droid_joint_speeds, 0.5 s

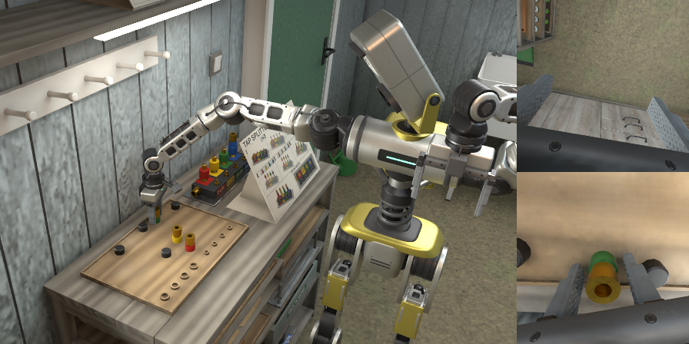R joints 62 93 -110 56 123 -53 26, 195 -708 849, 0 0 -100, 96 27 0, 46. L joints 152 27 -121 88 -38 97 -131, 381 135 1311, 0 0 -100, 0 100 0, 110. Torso joints 477. Base. Camera 1321 154 1857, -78 -35 -51, -44 90 6

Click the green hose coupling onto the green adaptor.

[0.00, 0.00, 0.00, -0.01, 0.01, 0.00, 0.00, 0.86, 0.00, 0.00, 0.00, 0.00, 0.00, 0.00, 0.00, 0.00, 0.000, 0.000, 0.000, 0.000]
